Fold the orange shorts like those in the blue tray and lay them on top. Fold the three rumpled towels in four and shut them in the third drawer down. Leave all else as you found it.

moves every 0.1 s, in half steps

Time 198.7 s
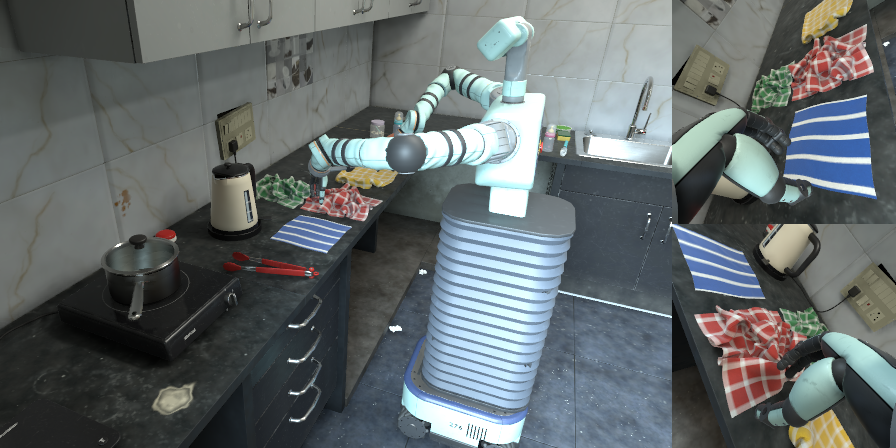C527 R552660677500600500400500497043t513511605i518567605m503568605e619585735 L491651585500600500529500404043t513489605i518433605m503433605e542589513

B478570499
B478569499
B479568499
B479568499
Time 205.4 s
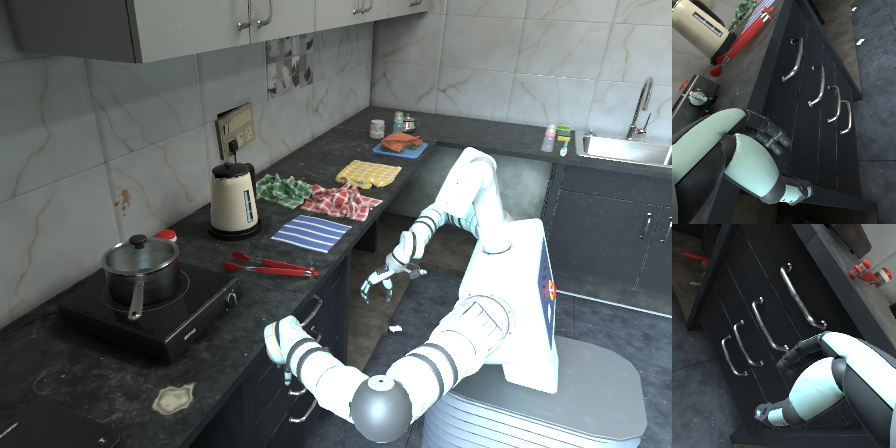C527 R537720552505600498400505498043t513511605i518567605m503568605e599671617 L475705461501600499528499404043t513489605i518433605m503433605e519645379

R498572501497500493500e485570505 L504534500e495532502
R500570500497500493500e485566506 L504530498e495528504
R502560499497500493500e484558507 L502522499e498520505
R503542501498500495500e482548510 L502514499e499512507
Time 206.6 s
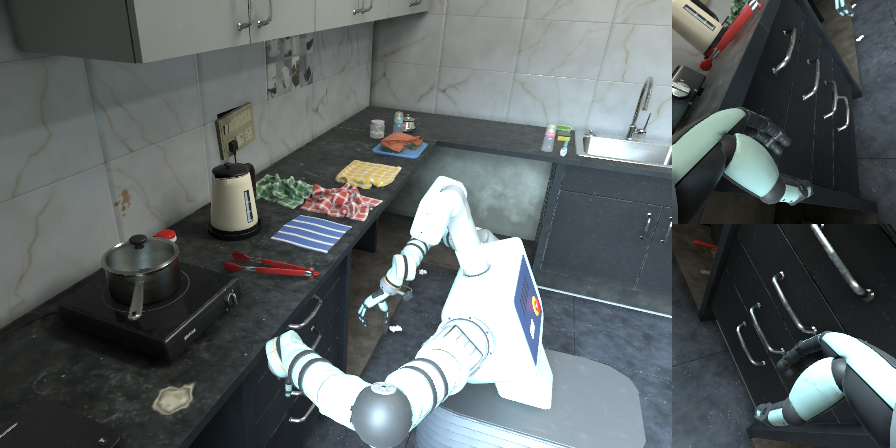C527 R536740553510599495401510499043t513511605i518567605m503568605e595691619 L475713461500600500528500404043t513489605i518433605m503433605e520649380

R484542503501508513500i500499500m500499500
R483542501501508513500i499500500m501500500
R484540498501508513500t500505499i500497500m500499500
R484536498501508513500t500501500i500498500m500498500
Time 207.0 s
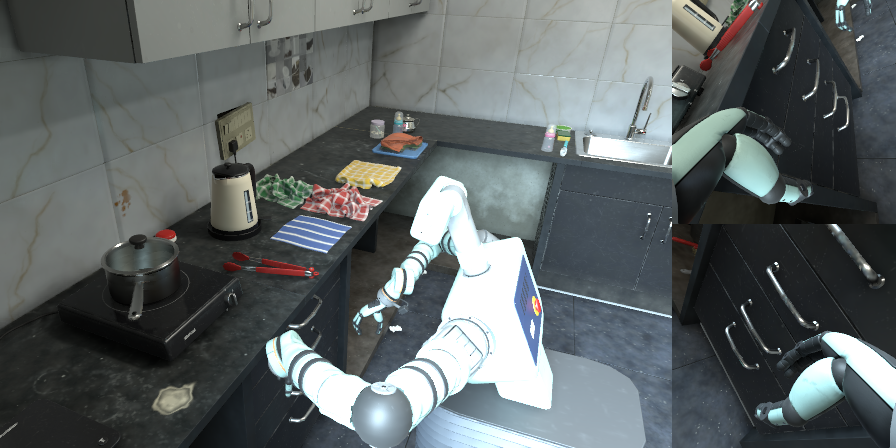C527 R531750553501600495400501505041t513513605i518567605m504567605e596700616 L475713461500600500528500404043t513489605i518433605m503433605e520649380

R481534497501508513500t500504500i500498500
R481532495504508514500t500499500i500500501m500499500
R481530491506508519500i500501500
R480528485509510525500
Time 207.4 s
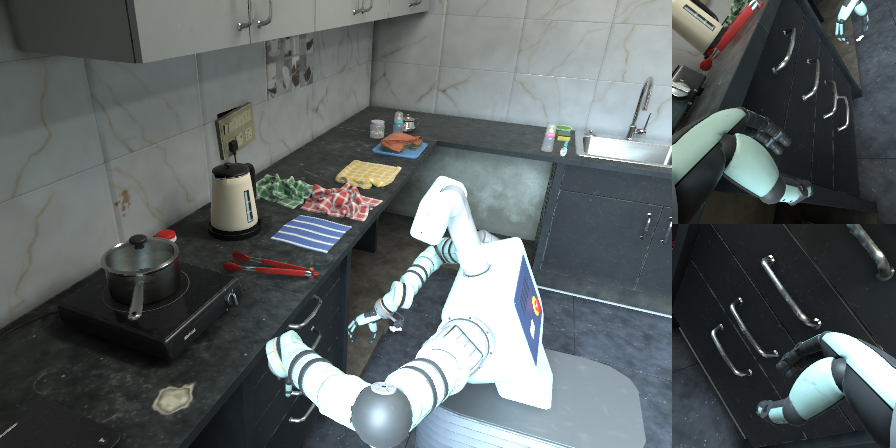C527 R526758552490599498401490511038t513514604i518565606m503565605e597710611 L475713461500600500528500404043t513489605i518433605m503433605e520649380

R480526478509512526500
R477526473511512526500e493558455
R474524470511512526500e487554451
R473522468509512526500i500499500e488552448
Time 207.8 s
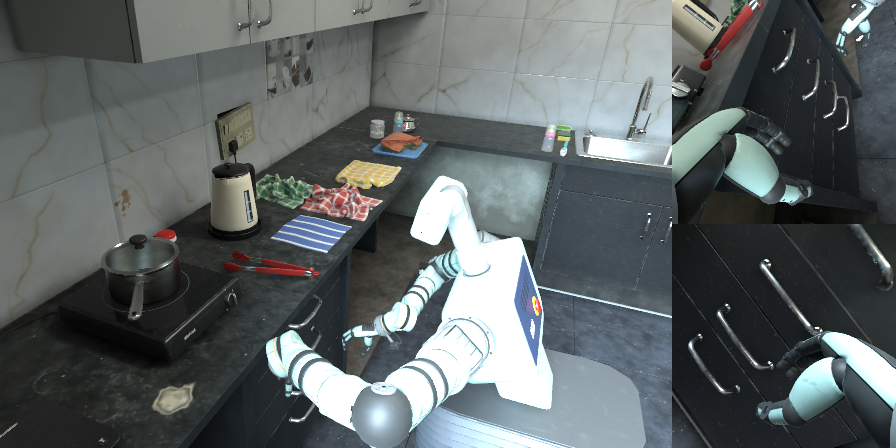C527 R520764547472596508406470518039t513513604i518566605m503565605e596723601 L475713461500600500528500404043t513489605i518433605m503433605e520649380

R472522466509510526500
R472522466512510527500
R474520470512512527500
R474518474509512526500
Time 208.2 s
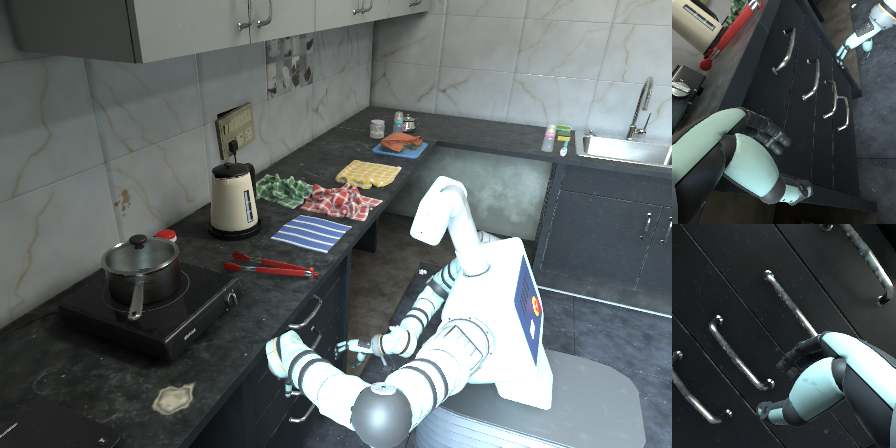C527 R513769541455587520416451523039t513513604i518565605m503565605e594733589 L475713461500600500528500404043t513489605i518433605m503433605e520649380

R474518476506508524500
R474518481503506521500
R472516486502504519500m500499500e476508469
R473516488504504518500m500500501e474506470
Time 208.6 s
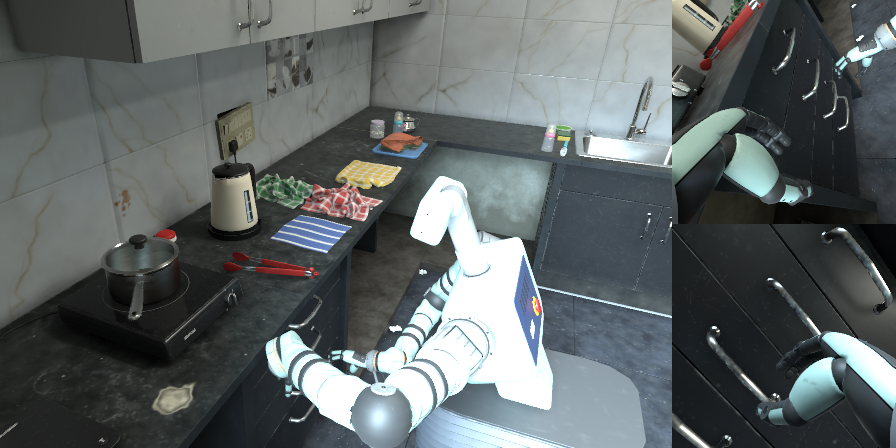C527 R506773536442578526426437525039t513513604i518565605m503565605e590737580 L475713461500600500528500404043t513489605i518433605m503433605e520649380

R472516491504506518500t500505500i500497500m500499500
R472514491502506519500t500501500i500499500
R473512492502504519500t500504500i500498500m500498499
R473512494503504516500t500499500i500501500m500499500
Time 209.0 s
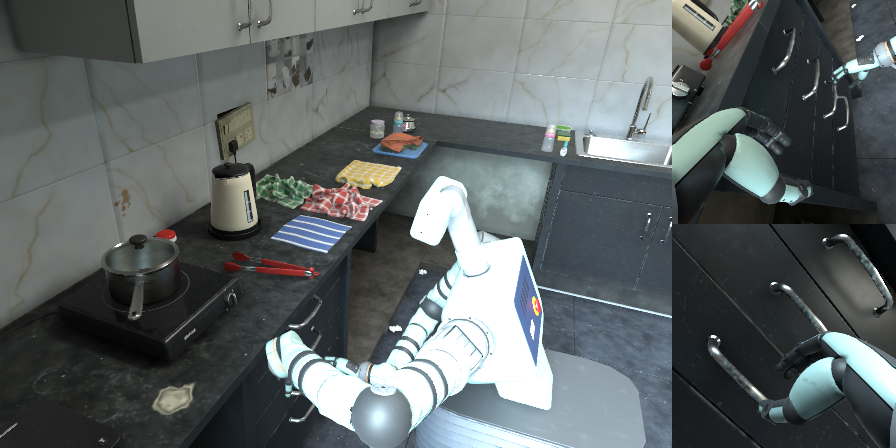C527 R499777535433568530437426526035t513516604i518563605m503564605e586739572 L475713461500600500528500404043t513489605i518433605m503433605e520649380

R485506496500502511500
hold
hold
R501498502
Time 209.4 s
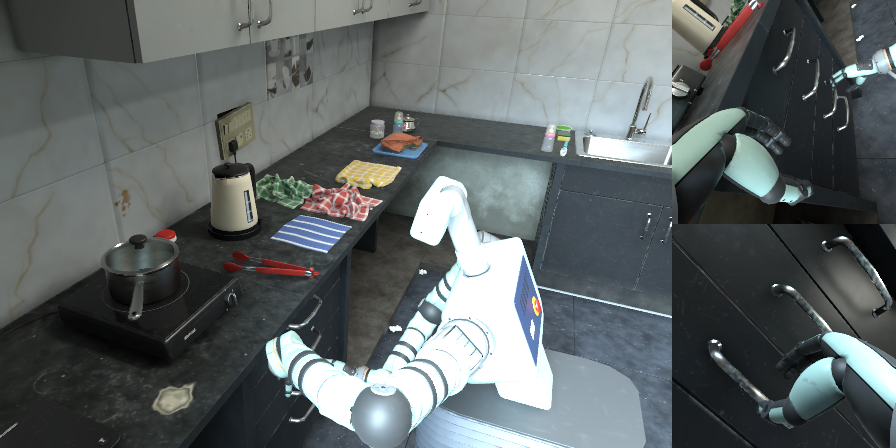C527 R497778534430564531441424526036t513515604i518564605m503564605e585740569 L475713461500600500528500404043t513489605i518433605m503433605e520649380

R501498502
hold
hold
R500498500
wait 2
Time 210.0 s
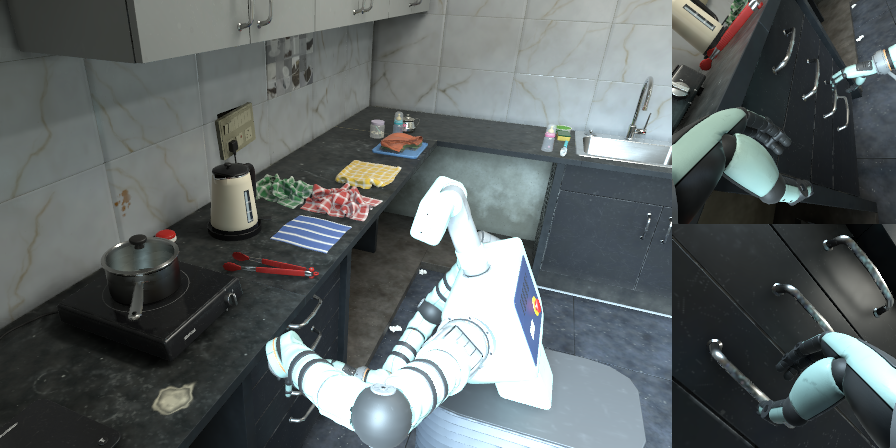C527 R496778534430565531441424526036t513515604i518564605m503564605e584740569 L475713461500600500528500404043t513489605i518433605m503433605e520649380

hold
R492506506500502500500
R481514511
R479514511
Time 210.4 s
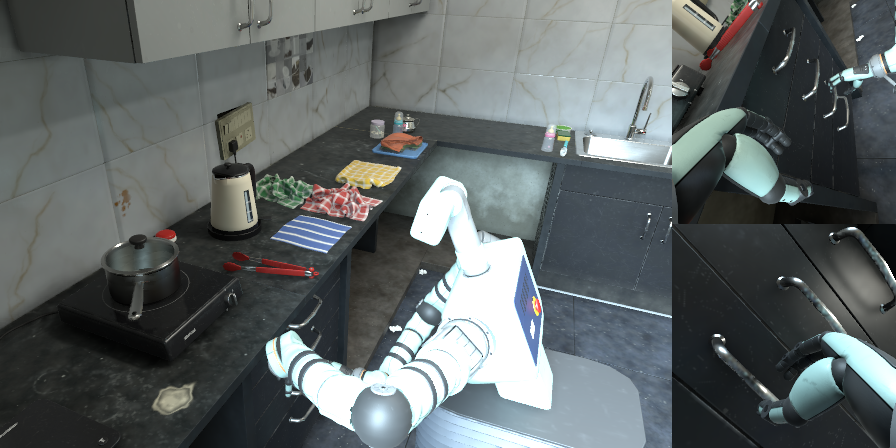C527 R493780535431565532441424527036t513515604i518564605m503564605e583740567 L475713461500600500528500404043t513489605i518433605m503433605e520649380

R481514511
R482512510
R486510508
R492506506
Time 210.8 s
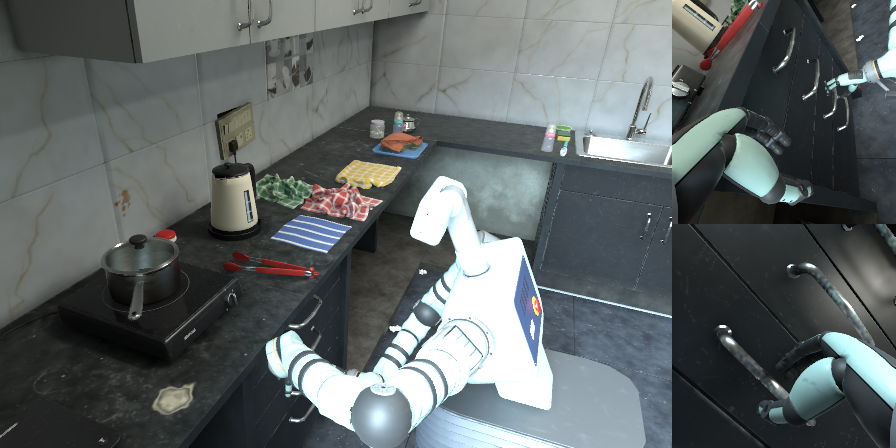C527 R489784538430564532441424527036t513515604i518564605m503564605e580739565 L475713461500600500528500404043t513489605i518433605m503433605e520649380

R495502504
hold
R501498502
Rt500502500i500498500m500498500
Rt500504500m500499500
Rt501511498i500493499m500496499
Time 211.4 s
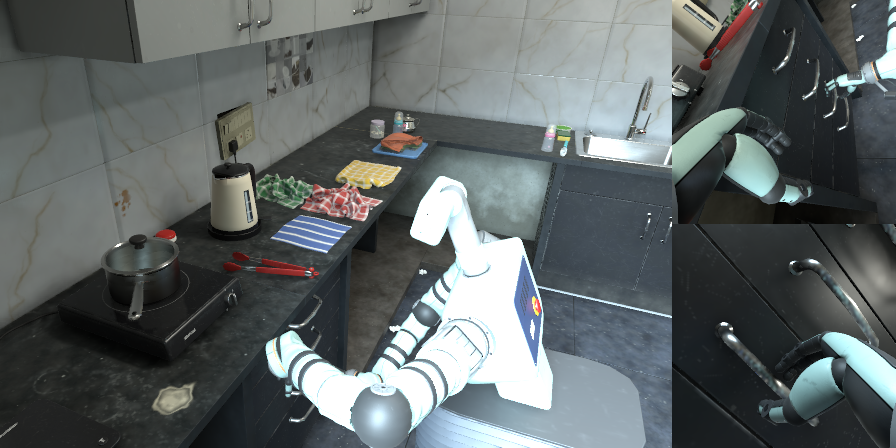C527 R489784538431565532441424527034t513516604i518563605m503563605e579739565 L475713461500600500528500404043t513489605i518433605m503433605e520649380

Rt500501500i500499500m500499500
Rt500507499i500495500m500496500
Rt499498501i500500501m500499501
Rt500503500i500497500m500499500
Rt500497501i500500501m500499500
Rt500501501i500497500m500497500
Rt500502500m500498500
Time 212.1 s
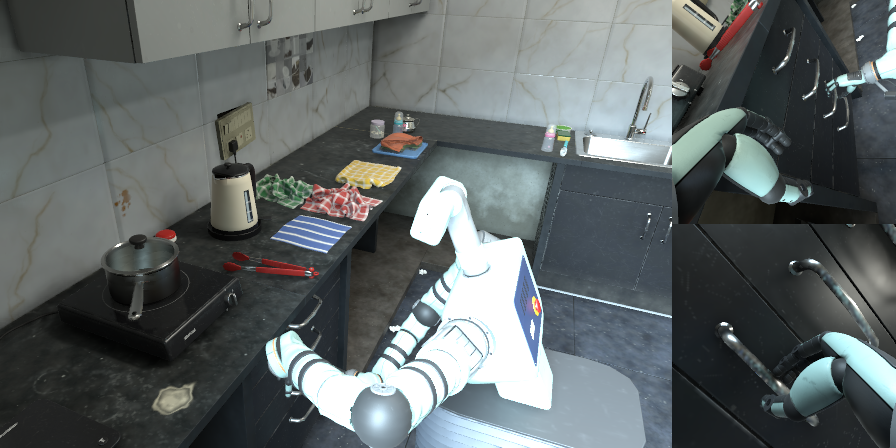C527 R489784538431565532441424527023t513521605i518557606m503558605e579739565 L475713461500600500528500404043t513489605i518433605m503433605e520649380

Rt501510498i500493498m500496499
Rt500503500i500497500m500496500
Rt500507498i500495499m500497499
Rt501514495i500490497m500495498
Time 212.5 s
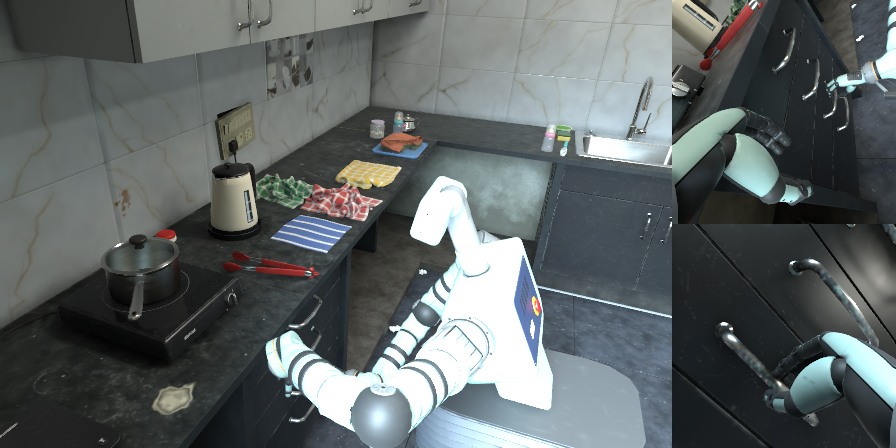C527 R489784538431565532441424527012t513528604i518552605m503554605e579739565 L475713461500600500528500404043t513489605i518433605m503433605e520649380

Rt501517494i499488496m500494498
Rt502521491i499487495m500493498
Rt503523489i499487494m500494498
Rt503524488i500486494m500495498
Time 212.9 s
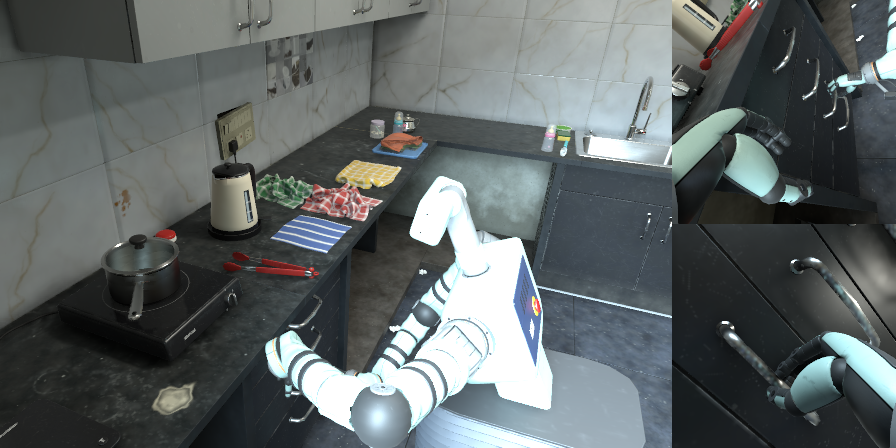C527 R489785538431565532441424527003t513531603i517547603m503549603e579739565 L475713461500600500528500404043t513489605i518433605m503433605e520649380

Rt503525488i500486494m500495498
Ri499486494
hold
hold
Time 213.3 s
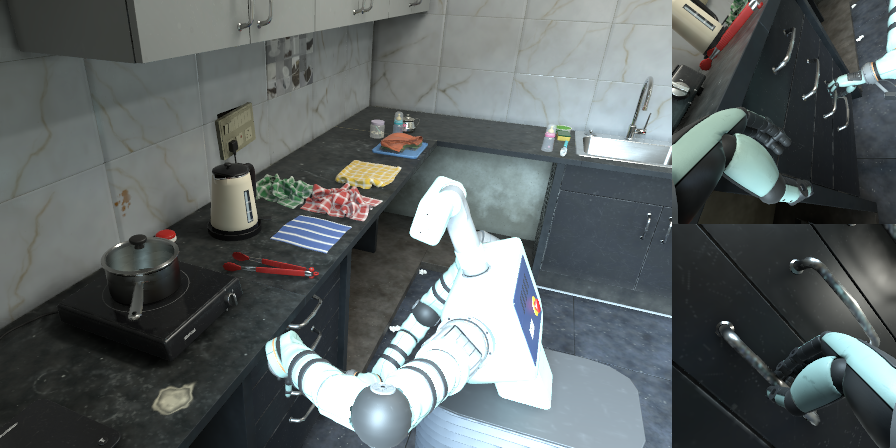C527 R489785538431565532441424527003t513531603i517546604m503548603e579739565 L475713461500600500528500404043t513489605i518433605m503433605e520649380

hold
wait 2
Re485490505
Re471482508
R502492499e465478509
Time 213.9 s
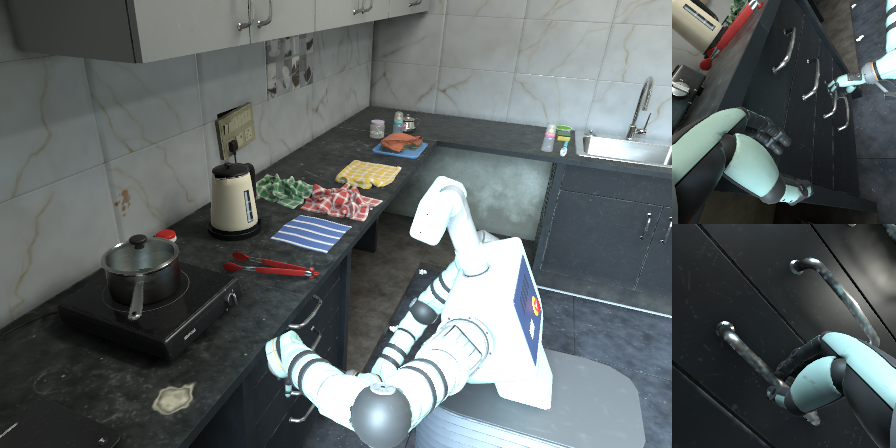C527 R489785538430565532441424527003t513531603i517546604m503548603e577737566 L475713461500600500528500404043t513489605i518433605m503433605e520649380

R504492498e468480507
R507492497e482488504
R511492495500500500500
R515492494
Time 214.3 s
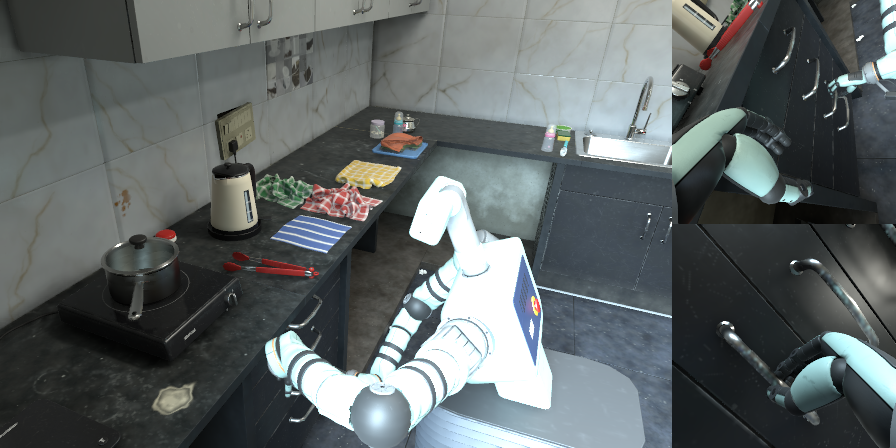C527 R489785538430564532441423527003t513532603i517547604m503549603e573734567 L475713461500600500528500404043t513489605i518433605m503433605e520649380

R516492493
R518492492i499484492m501493497
R520492491
R520492491
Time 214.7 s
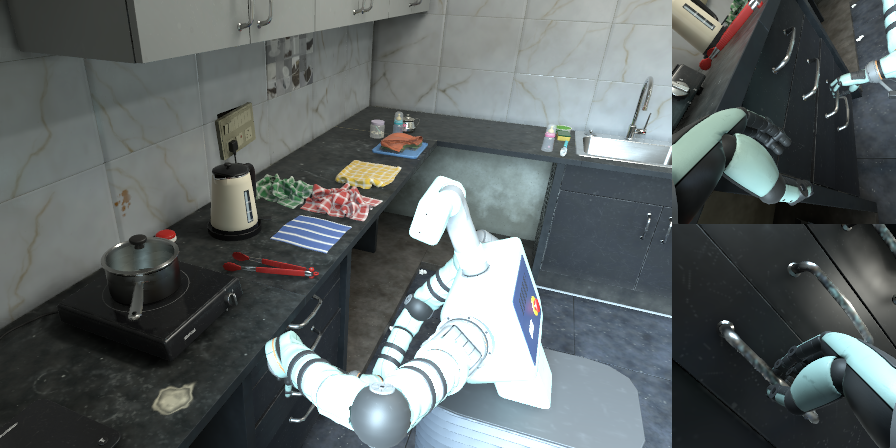C527 R491785537431564532441423527003t514532603i522547604m504549604e574735568 L475713461500600500528500404043t513489605i518433605m503433605e520648380

R519492489
R518492490
R516492491
R516492491
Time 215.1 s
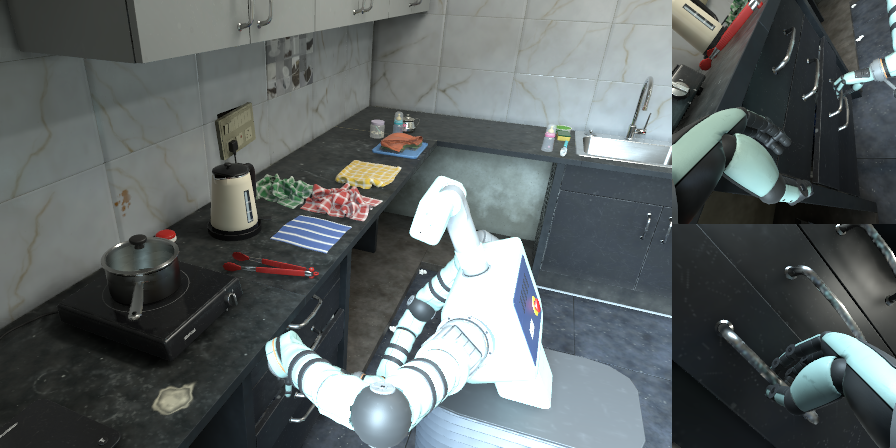C527 R494785536431564532441424527002t515532603i524546604m504548603e576736568 L475713461500600500528500404043t513489605i518433605m503433605e520649380

R516492491
R516492491
R516492491
R516492491
